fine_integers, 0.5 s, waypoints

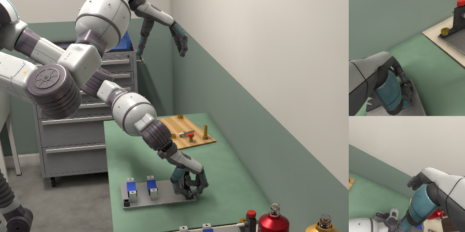R 700 -123 523, 0 0 -100, 100 0 0, 119, tips 21 -14 152, 30 130 154, 6 130 155. L 789 -225 21, -3 -13 -99, -99 -15 5, 6, tips 24 -38 133, 27 -74 135, 9 -55 85. Camera 699 -1644 892, 3 93 -37, 100 -3 -2
70013,-12259,52305,-22203,-22177,11,11900,2128,-1356,15192,2994,12957,15361,573,13025,15452,78938,-22466,2076,22978,-19653,989,594,2392,-3777,13307,2681,-7363,13535,857,-5460,8458

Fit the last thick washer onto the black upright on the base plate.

70015,-12251,52308,-22204,-22176,10,11900,2125,-1353,15192,2996,12954,15362,572,13023,15453,78956,-22472,2074,22978,-19653,989,1632,2390,-3273,13299,2581,-8305,13537,857,-5456,9102
